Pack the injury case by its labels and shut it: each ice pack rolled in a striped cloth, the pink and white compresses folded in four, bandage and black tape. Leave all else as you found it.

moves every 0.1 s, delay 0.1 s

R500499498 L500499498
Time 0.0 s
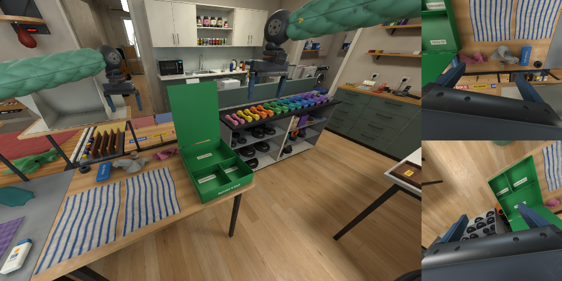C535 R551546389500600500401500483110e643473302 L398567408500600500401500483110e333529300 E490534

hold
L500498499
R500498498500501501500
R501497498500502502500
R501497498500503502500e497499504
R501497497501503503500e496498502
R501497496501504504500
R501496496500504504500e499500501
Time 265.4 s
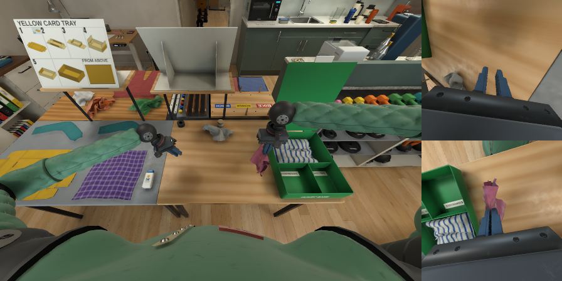C552 R562639338499599487400499500002e676560299 L453668354554584500416554500018e325611277 E500552

hold
hold
hold
hold
hold
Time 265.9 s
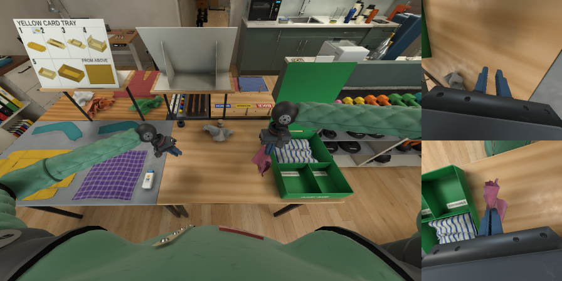C552 R564639338500599486400500500002e677560297 L453668354554584500416554500018e325611276 E500552

R499499498
hold
R499499499
hold
hold
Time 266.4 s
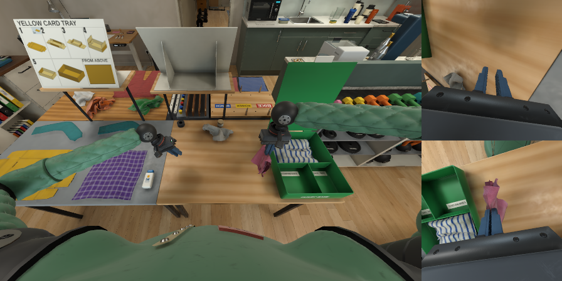C552 R563639338500599486400500500002e677560297 L453668354554584500416554500018e325611277 E500552

hold
hold
hold
R501498499
R505496497500500501500
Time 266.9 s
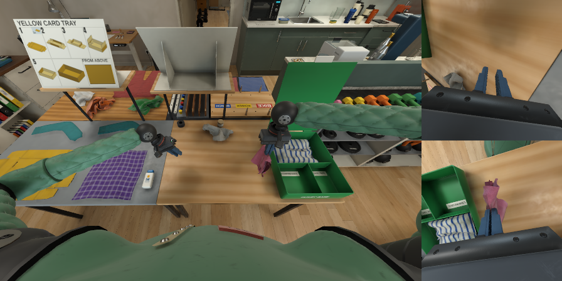C552 R563639338500599486400500500002e677560297 L453668354554584500416554500018e325611277 E500552

R510494496
R516492494500500502500
R520491493
R523491492500500502500
R523493492
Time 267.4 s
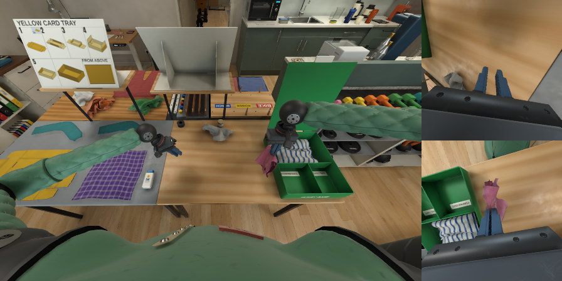C552 R569636336498599486400498500002e682558288 L453668354554584500416554500018e325611276 E500552

R523494492500500502500
R522496492
R523497492501500502500
R523498493501500502500
R523499493501500502500
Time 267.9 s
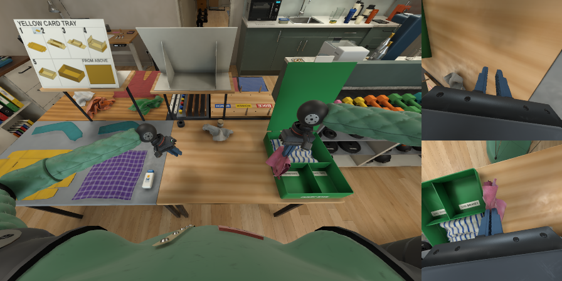C552 R581634332495599486400495500002e688556271 L453668354554584500416554500018e325611277 E500552

R522500493502500502500
R523500493502500502500
R523500492501500502500
R523501492501500502500
R522502492501500502500
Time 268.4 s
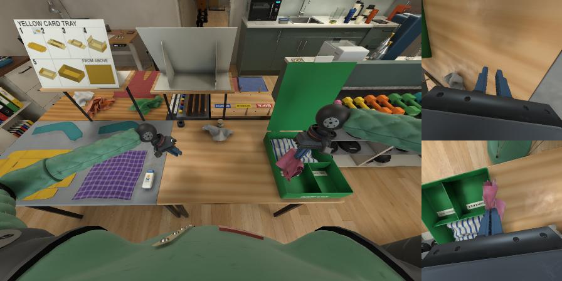C552 R594634329490599488400490500002e692554254 L453668355554584500416554500018e324612277 E500552

R522503492502500503500
R519505492503500503500
R513512492504501504500
R505519494504501504500
R501522497504501503500
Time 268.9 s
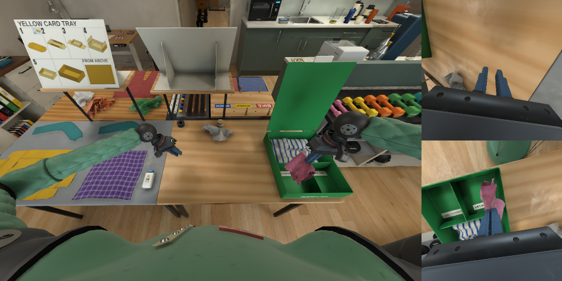C552 R604638326485599493401485500002e693552238 L453668355554584500416554500018e324612277 E500552

R500522498504501502500
R500521498503501502500
R499518498503500502500
R499513498502500502500
R499508498
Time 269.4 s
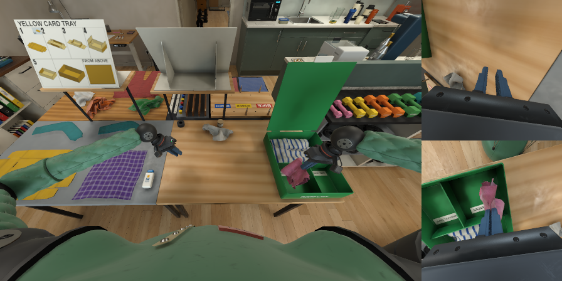C552 R605650325480598499402480500002e693552236 L453668355554584500416554500018e324612277 E500552

R499503498501500500500
R499500499
hold
hold
hold
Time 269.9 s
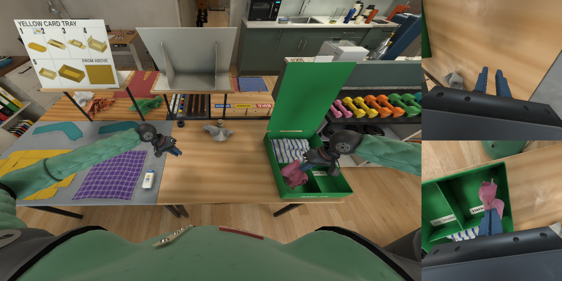C552 R605653325479598500402479500002e693552236 L453668355553584500416553500018e324612277 E500552

hold
R498498500
hold
hold
hold
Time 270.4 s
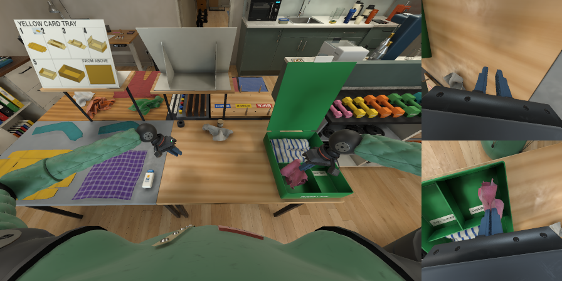C552 R605653325479598500402479500002e693553236 L453668355553584500416553500018e324612277 E500552

hold
hold
hold
hold
hold
